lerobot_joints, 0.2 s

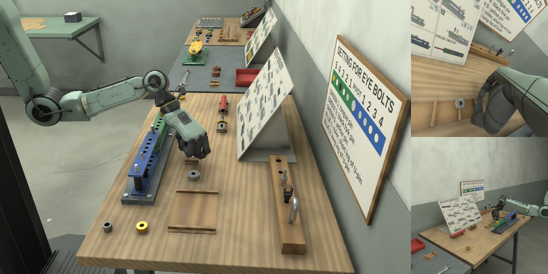R joints -12 7 100 -26 -80 45, 608 36 26, 0 0 -100, 82 -57 0, 7, tips 22 36 129, 24 73 131, 8 53 78, -13 50 70. Torso joints 740. Base. Camera 750 -856 626, -10 86 -50, 99 11 -1
{"j1.pos": -12.1, "j2.pos": 6.9, "j3.pos": 99.6, "j4.pos": -26.2, "j5.pos": -80.3, "j6.pos": 45.1, "grip.pos": 6, "thumb_x.pos": 22.5, "thumb_y.pos": 36.4, "thumb_z.pos": 128.6, "index_x.pos": 24.1, "index_y.pos": 72.8, "index_z.pos": 131.2, "middle_x.pos": 8.0, "middle_y.pos": 53.1, "middle_z.pos": 78.5, "ring_x.pos": -13.4, "ring_y.pos": 50.0, "ring_z.pos": 70.0, "t1.pos": 739.7, "forward.pos": 0.0, "left.pos": 0.0, "turn_left.pos": 0.0}

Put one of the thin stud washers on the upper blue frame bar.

{"j1.pos": -9.0, "j2.pos": 4.3, "j3.pos": 107.6, "j4.pos": -22.3, "j5.pos": -82.2, "j6.pos": 36.1, "grip.pos": 0, "thumb_x.pos": 22.8, "thumb_y.pos": 39.5, "thumb_z.pos": 127.4, "index_x.pos": 24.5, "index_y.pos": 68.9, "index_z.pos": 128.5, "middle_x.pos": 8.0, "middle_y.pos": 53.0, "middle_z.pos": 78.5, "ring_x.pos": -13.3, "ring_y.pos": 50.0, "ring_z.pos": 70.0, "t1.pos": 739.7, "forward.pos": 0.2, "left.pos": 0.0, "turn_left.pos": 0.0}
